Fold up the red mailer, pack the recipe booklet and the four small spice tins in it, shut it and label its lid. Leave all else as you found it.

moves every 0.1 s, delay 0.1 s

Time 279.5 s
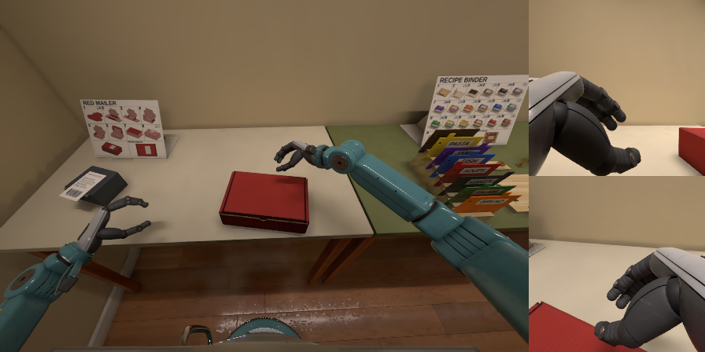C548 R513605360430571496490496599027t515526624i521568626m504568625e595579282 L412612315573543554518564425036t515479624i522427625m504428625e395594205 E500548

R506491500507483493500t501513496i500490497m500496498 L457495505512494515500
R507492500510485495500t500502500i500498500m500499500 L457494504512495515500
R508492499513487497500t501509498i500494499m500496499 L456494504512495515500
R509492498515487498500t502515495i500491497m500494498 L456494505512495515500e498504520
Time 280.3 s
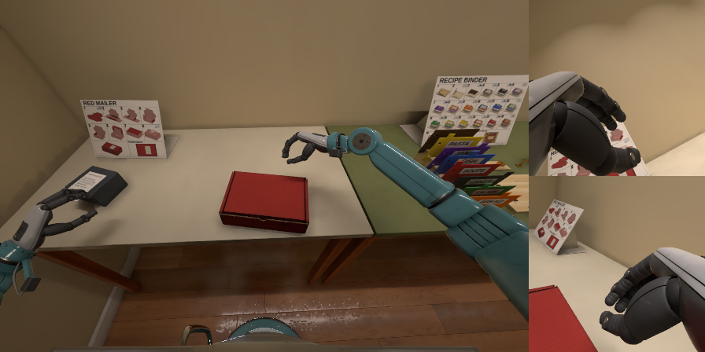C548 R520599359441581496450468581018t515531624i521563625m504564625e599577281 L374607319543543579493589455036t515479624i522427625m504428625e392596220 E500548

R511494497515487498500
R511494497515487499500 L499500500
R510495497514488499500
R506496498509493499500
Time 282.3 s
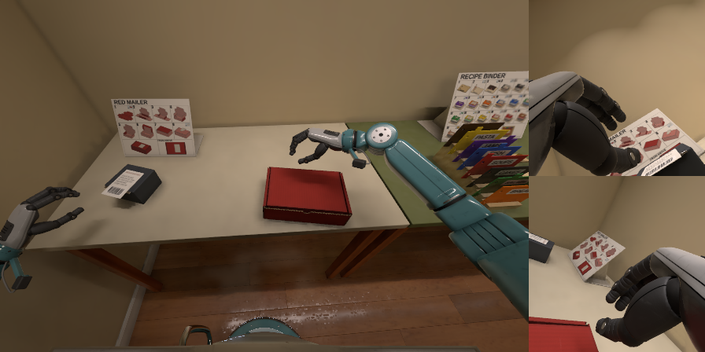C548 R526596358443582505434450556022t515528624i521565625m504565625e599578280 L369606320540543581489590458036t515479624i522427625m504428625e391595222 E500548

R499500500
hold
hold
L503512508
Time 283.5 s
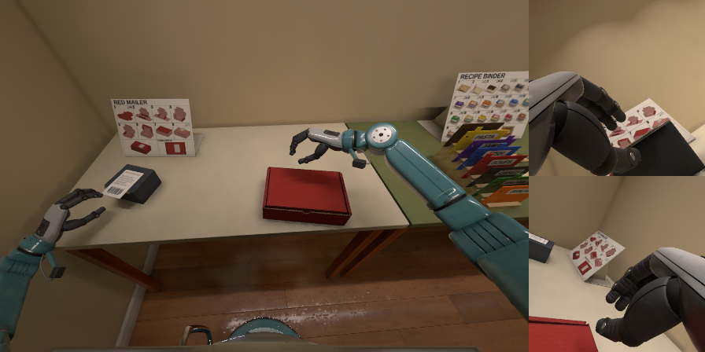C548 R526596358443582505434450556022t515528624i521565625m504565625e600578280 L372619328540543581489590458036t515479624i522427625m504428625e393597234 E500548

L502504509
L504507517
L505506519
L504503516
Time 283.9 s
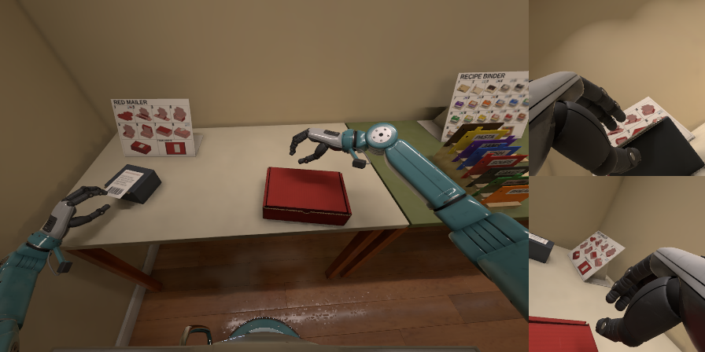C548 R526596358443582505434450556022t515528624i521565625m504565625e600578280 L374621333540542581489590458036t515479624i522427625m504428625e394597239 E500548

L504501515
L504501514
L502500509
hold
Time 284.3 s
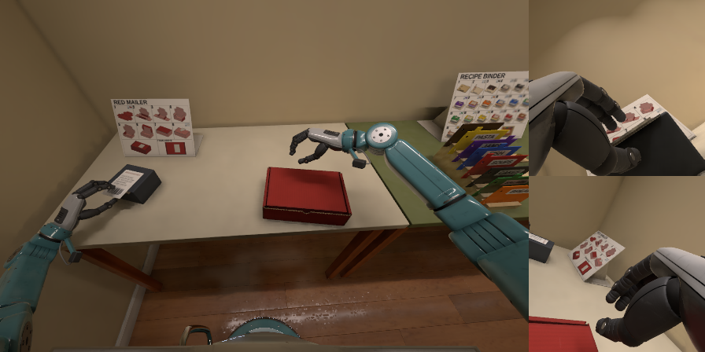C548 R526596358443582505434450556022t515528624i521565625m504565625e600578280 L375621339540542581489590458036t515479624i522427625m504428625e394596244 E500548

L500500500
L500500500
hold
Lt500495500i500504500m500505500
hold
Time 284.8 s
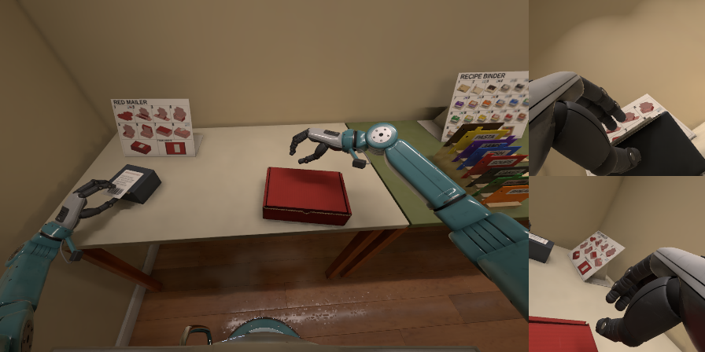C548 R526596358443582505434450556022t515528624i521565625m504565625e600578280 L375621339540543581489590458034t515478624i521428625m504429625e394596245 E500548

Lt500495500i500504500m500505500
Lt500496500i500504500m500505500
Lt500496500i500504500m500505500
Li500504500m500505500
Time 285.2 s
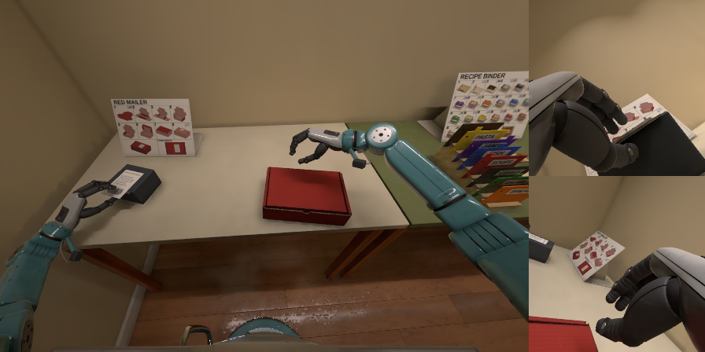C548 R526596358443582505434450556022t515528624i521565625m504565625e600578280 L375621339540543581489590458022t515472624i521434625m504436626e394596245 E500548

Lt500496500i500504500m500505500
Li500504500m500505500
Lt500496500i500505500m500506500
Lt500496500i500505500m500506500
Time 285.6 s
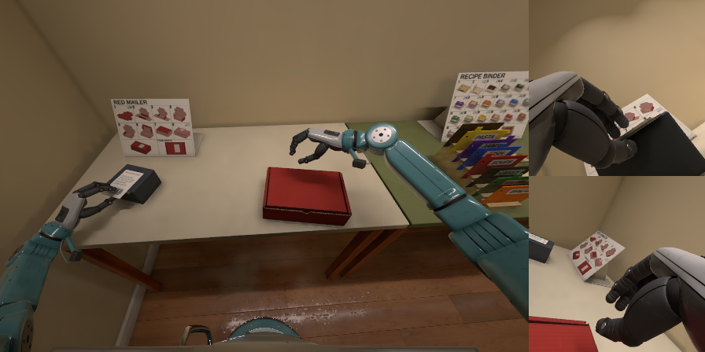C548 R526596358443582505434450556022t515528624i521565625m504565625e600578280 L375621339540543581489590458012t515468624i521439625m504442626e394596245 E500548

Lt500496500i500505500m500506500
Lt500496500i500505500m500503499
Lt500496500i500505500m500500499
Lt499496500i500505500
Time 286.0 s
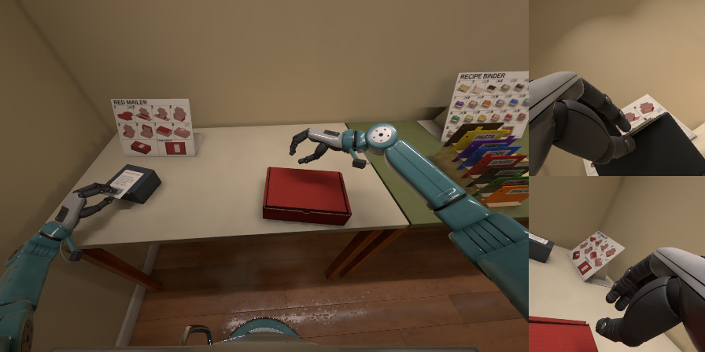C548 R526596358443582505434450556022t515528624i521565625m504565625e600578280 L375621339540543581489590458003t516463624i522445626m504445626e394596245 E500548

Lt499496500i500505500
Lt500495500i500501500
Lt502487495i499510496m500505498
Lt503473487i498519490m500510495
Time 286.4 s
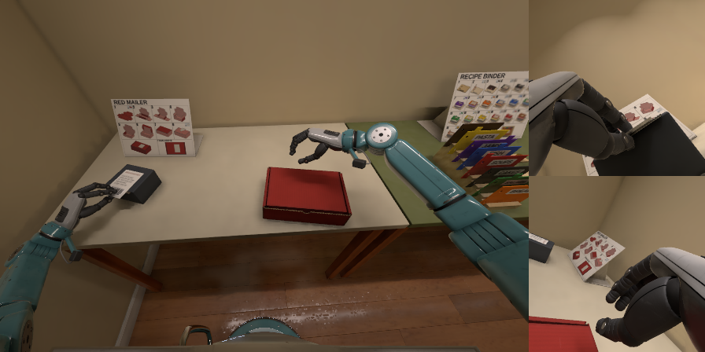C548 R526596358443582505434450556022t515528624i521565625m504565625e600578280 L375621339540542581489590458000t515460625i522447626m504445625e394596245 E500548

Lt505465479i497527485m501514493
Lt505467481
Li499527485m500514493
hold
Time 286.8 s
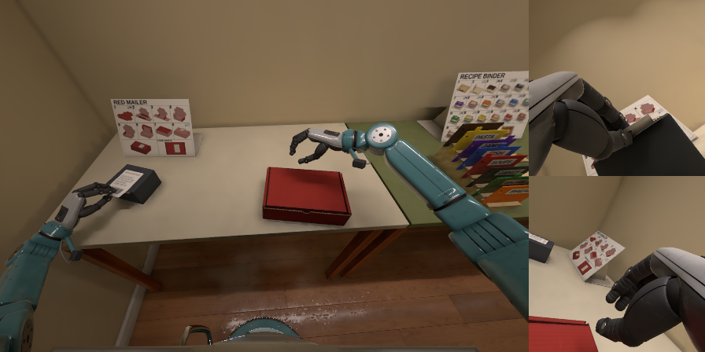C548 R526596358443582505434450556022t515528624i521565625m504565625e600578280 L375620339540542582489591459000t515457623i521448625m506446625e394596245 E500548

hold
hold
hold
hold
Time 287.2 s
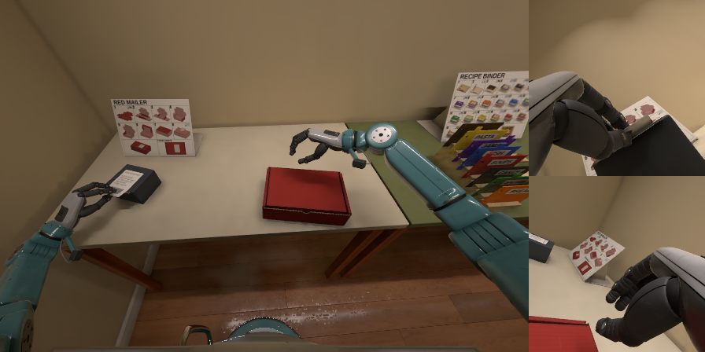C548 R526596358443582505434450556022t515528624i521565625m504565625e600578280 L375620339540542582489591459000t515457623i521448625m501446625e394596245 E500548

L499499500499499500500
L499490500
L499480499
L499470498
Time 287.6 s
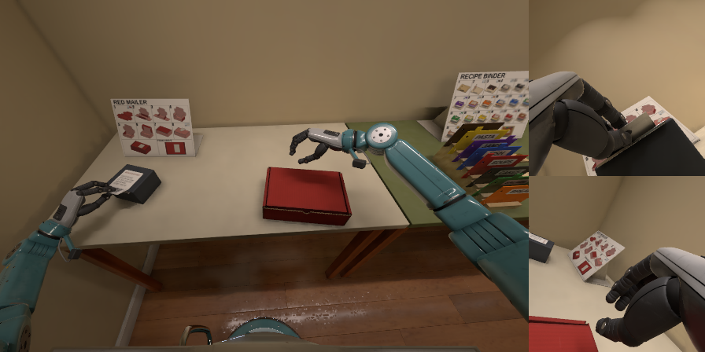C548 R526596358443582505434450556022t515528624i521565625m504565625e600578279 L375616339539542582489590459000t515457623i521448625m501448625e394596241 E500548

L501463498e495499481
L505459499e495498481
L516462498499500500500e497500476
L534471495498499501500
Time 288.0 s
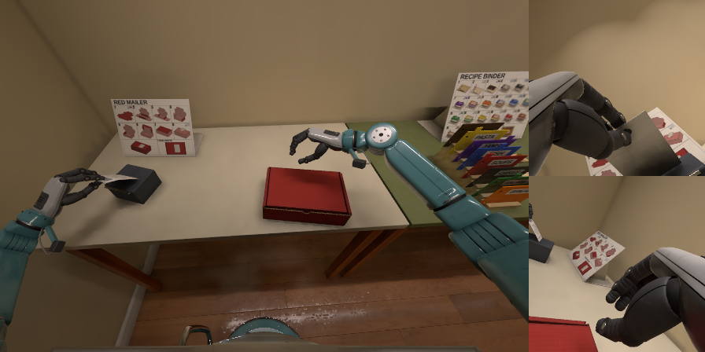C548 R526596358443582505434450556022t515528624i521565625m504565625e600578280 L378600339539543581489590457000t515457623i521448625m501448624e391596232 E500548

L548482492497498501500
L555488490497498501500
L557491490497498501500t504468482i498527485
L557493491497498501500
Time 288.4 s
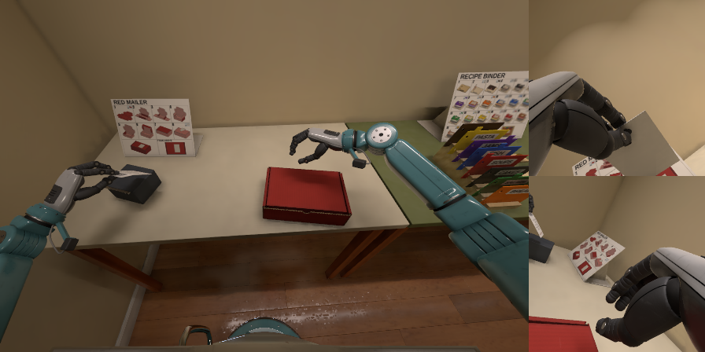C548 R526596358443582505434450556022t515528624i521565625m504565625e600578280 L399594335535548580489587452000t515457623i521448625m501448624e393596217 E500548

L556493491497498501500
L556493491497498501500
L556492492497499501500
L557492493497499501500
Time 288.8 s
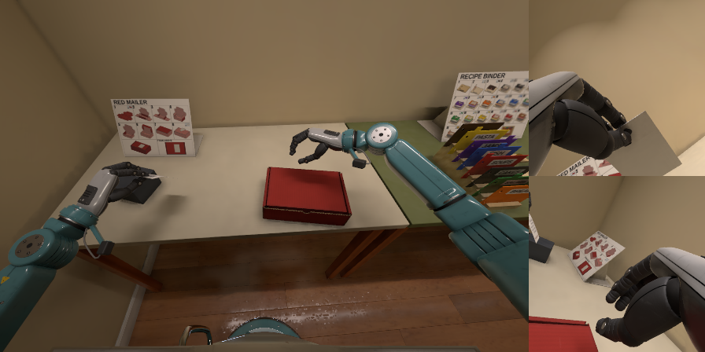C548 R526596358443582505434450556022t515528624i521565625m504565625e600578280 L423592331532553579489585448000t515457623i521448625m501448625e387590212 E500548

L557494494497498501500e467468530
L556496496496498501500
L554498498497497501500
L555500499500497500500
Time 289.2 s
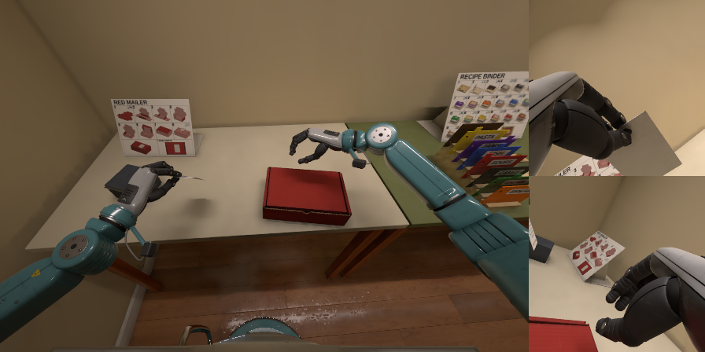C548 R526596358443582505434450556022t515528624i521565625m504565625e600578280 L447590330529557577490582444000t515457623i521448625m501448625e379583227 E500548

L557501501503497499500
L557502503506496499500t503469482i498527484m504513492e553548518
L557503506507496499500e559543515
L557504509507496499500e563537512
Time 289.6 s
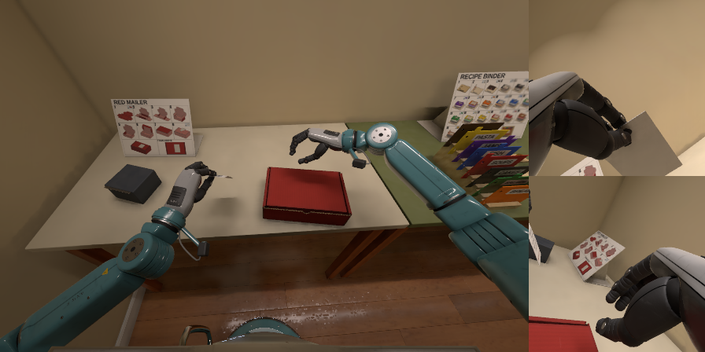C548 R526596358443582505434451556022t515528624i521565625m504565625e600578280 L470590331524551583494586449000t515457623i521448625m501448624e400602235 E500548

L556504510507496499500e565529510
L556505510507496499500e564521509
L556506510507496499500e561514511
L556506511507496499500e557507514
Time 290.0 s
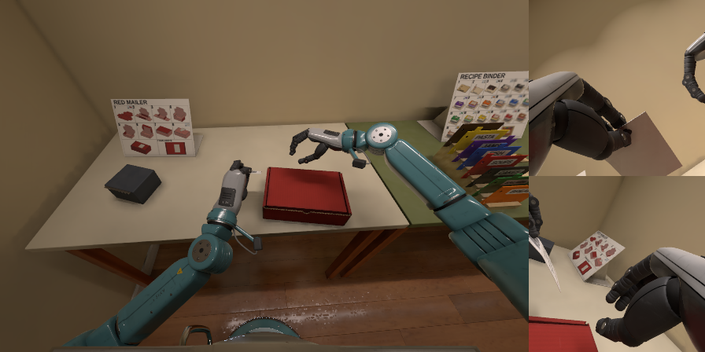C548 R526596358443582505434450556022t515528624i521565625m504565625e600578280 L494592336519541589498591458000t514457623i521449625m501448624e428612240 E500548

L544504508505497499500
L522501503
hold
hold
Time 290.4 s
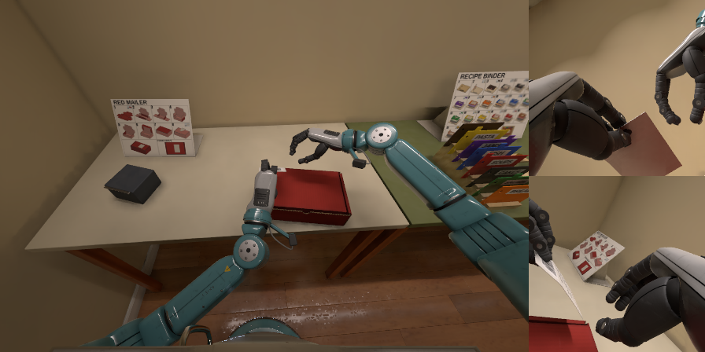C548 R526596358443582505434450556022t515528624i521565625m504565625e600578280 L506593338517537591500593462000t514457623i521449625m501448624e439612243 E500548

hold
B500498499
B502490494
B505476485
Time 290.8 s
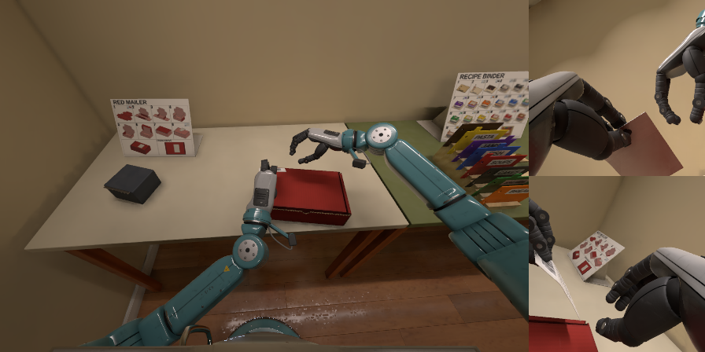C548 R526596358443582505434451556022t515528624i521565625m504565625e601578280 L506593338517537591500593462000t514457623i521449625m501448624e440612243 E500548

B507463476
B508457472
B507461475
Lt502468482i498527484 B505473483
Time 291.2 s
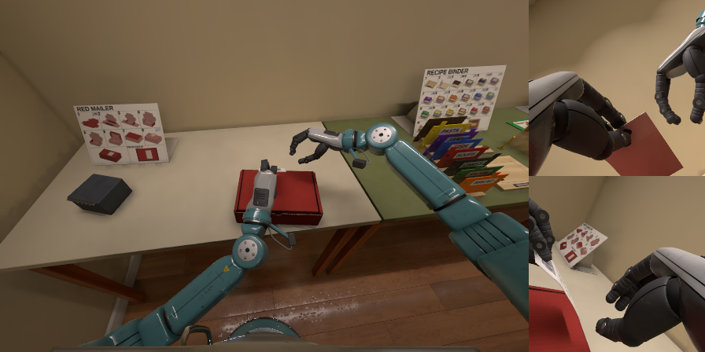C548 R526596358443582505434450556022t515528624i521565625m504565625e599578279 L505593338517537591500593462000t514457623i521449625m501448624e438612243 E500548

L497500500
hold
hold
hold
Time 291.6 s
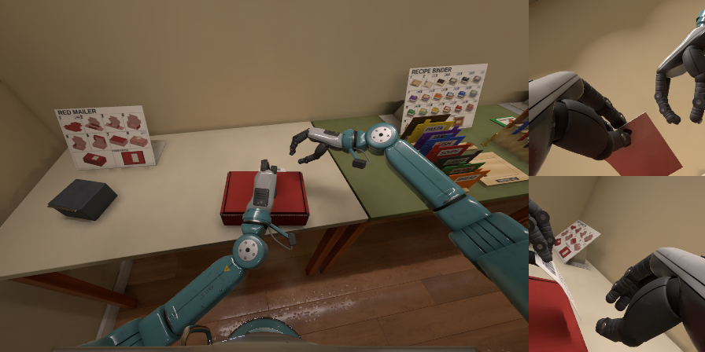C548 R526596358443582505434451556022t515528624i521565625m504565625e600578280 L506593338517537591500593462000t514457623i521449625m501448624e439612243 E500548

hold
hold
hold
L500507500
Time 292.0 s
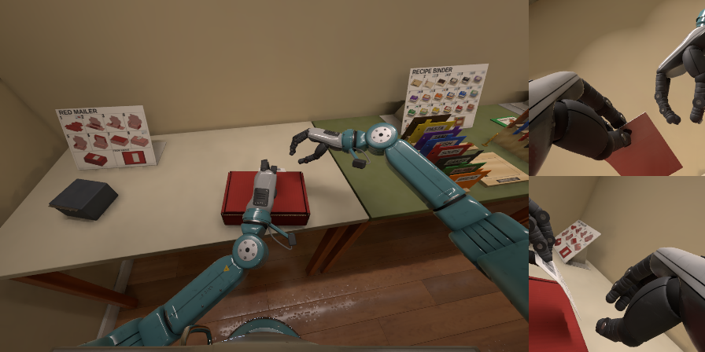C548 R526596358443582505434450556022t515528624i521565625m504565625e600578280 L505593338517537591500593462000t514457623i521449625m501448624e439612243 E500548

L501515500
L500519500
L500518500
L500518499
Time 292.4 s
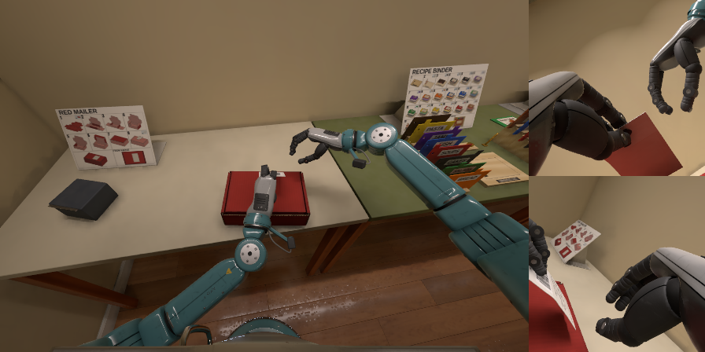C548 R526596358443582505434450556022t515528624i521565625m504565625e600578280 L505600338517537591500593462000t514457623i521449625m501448624e438612243 E500548

L500518499
L500518499
R498501500 L500518499
R489508499 L500517497498500500500
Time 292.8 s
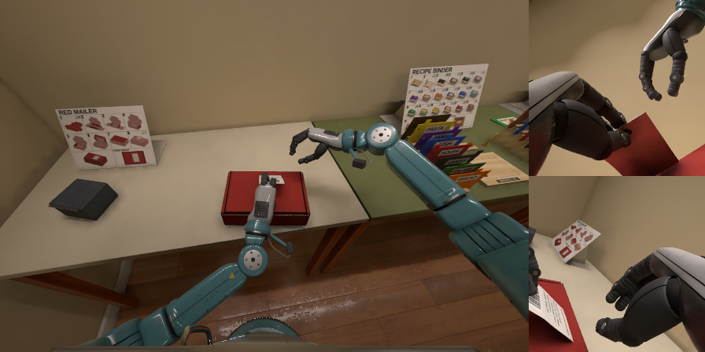C548 R526596358443582505434450556022t515528624i521565625m504565625e600578280 L506607338517537591500593462000t514457623i521449625m501448624e437612243 E500548

R479515498 L500516495497500500500
R474518497 L500516493496500500500
R473518498 L500514492497500500500t502469483i498528484m504514492
R473518498 L500509495498500500500
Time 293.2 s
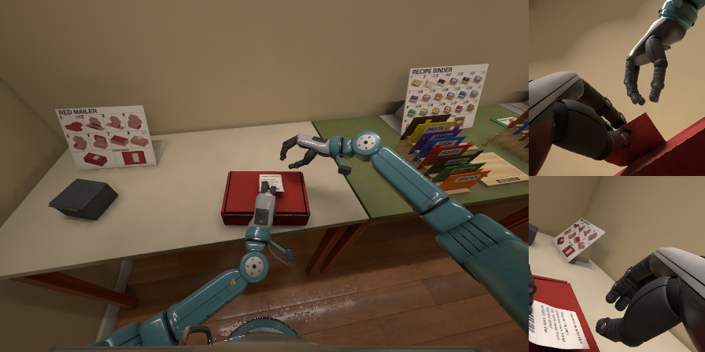C548 R516603357443582505434450556022t515528624i521565625m504565625e594582281 L506614335517541589500591458000t514457623i521449625m502448624e437613241 E500548

R474518498
R476518498 L500501500m502512493
R479518498
R486517499
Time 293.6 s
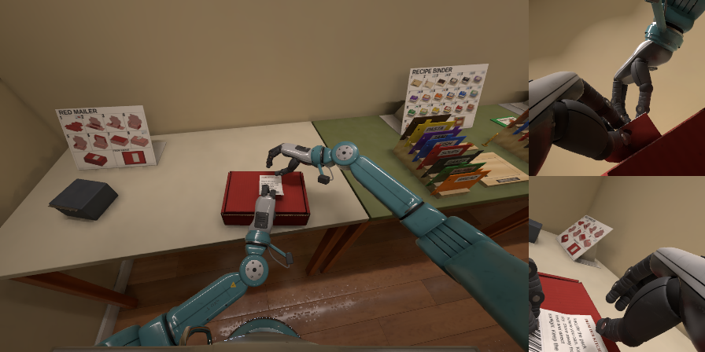C548 R506611356443582505434450556022t515528624i521565625m504565625e587586281 L506615335517542589500591458000t514458623i521449625m501448624e437613240 E500548

R494516499 Li498528483m504514491
R499515500
R500514500 Lm503513492
R500509500 Lm502512493
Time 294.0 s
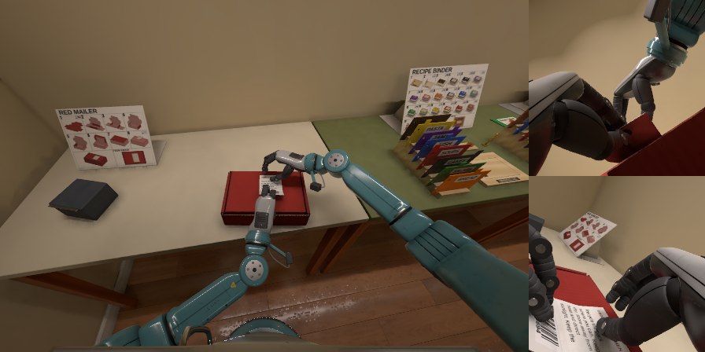C548 R504616356443582505434450556019t516531624i521565625m504565625e584588281 L505615335517542589500591458000t514458623i521449625m504449624e437613240 E500548

R500507500 Lm501510494
Rt498494501 Lm500509495
hold
Rt497492502
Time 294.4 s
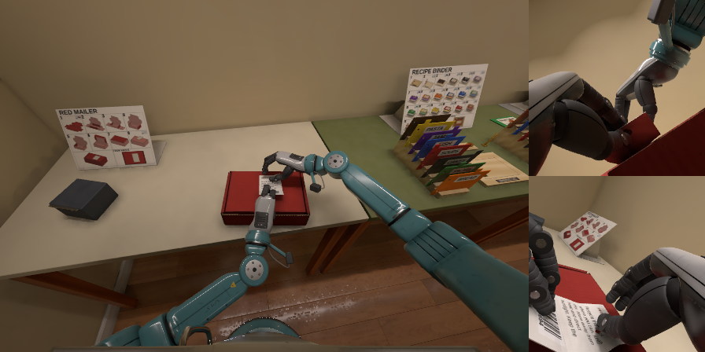C548 R504617356443582505434450556017t517533623i521565625m504565625e584588281 L505615335517542589500591458000t514458623i521449625m505448624e437613241 E500548

Rt496491502 Lt500483493i499515493m500505498
Rt496490502 Lt501500500i500501500m500501500
Rt496489502 Lt500501500i500499500m500499500
Rt495489502 Lt500501500i501499500m500498500
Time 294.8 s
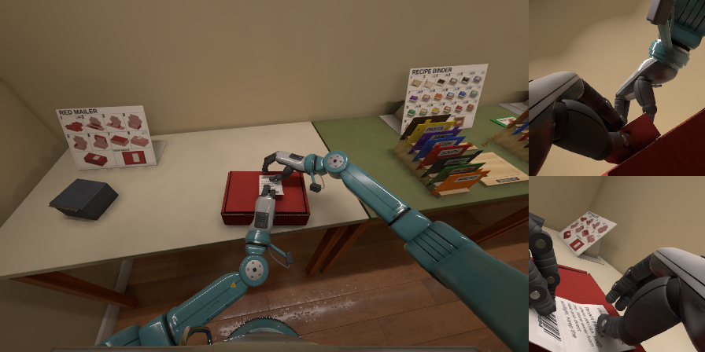C548 R504616356443582505434450556018t517532623i521565625m504565625e584588281 L506615335517542589500591458000t514459624i520448626m505448625e437613241 E500548

Rt495488503 Lt500501499i500498499m500498499
Rt495487503 Lt500502500i500497500m500497500
Rt495487502 Lt501508500i500491499m500494500
Rt495486502 Lt501509501i500493500m500494501
